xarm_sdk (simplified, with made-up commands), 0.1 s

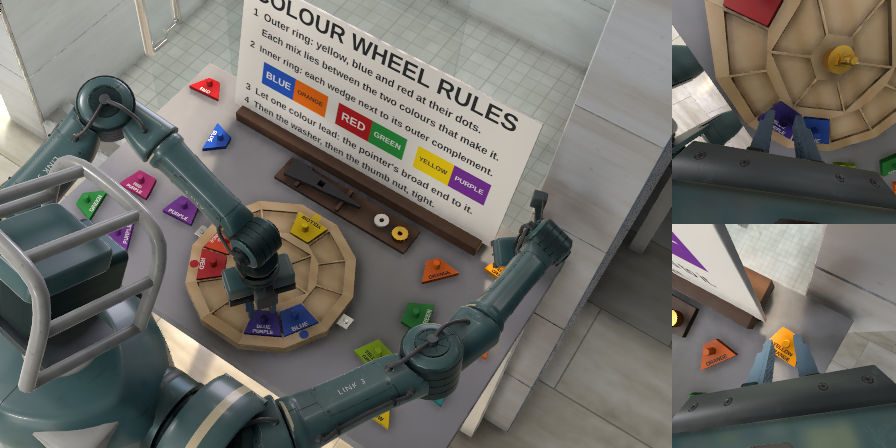R 687 -363 53, 33 27 -90, 64 -77 1, 27. L 343 -60 55, 0 0 -100, 80 -60 0, 27. Base. Camera -205 -528 1401, 47 29 -83, 56 -83 4
right.set_servo_cartesian([687.3, -363.3, 53.1, 179.7, -25.6, 40.0])
right.set_gripper_position(206)
left.set_servo_cartesian([343.1, -59.7, 55.1, 179.9, 0.2, 53.3])
left.set_gripper_position(206)
base.move(0.0, 0.0, 0.0)

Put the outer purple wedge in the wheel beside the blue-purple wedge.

right.set_servo_cartesian([687.4, -363.1, 53.1, 179.7, -25.5, 40.0])
left.set_servo_cartesian([364.6, -10.1, 66.1, 180.0, 0.2, 52.6])
base.move(-0.2, -0.1, 0.0)
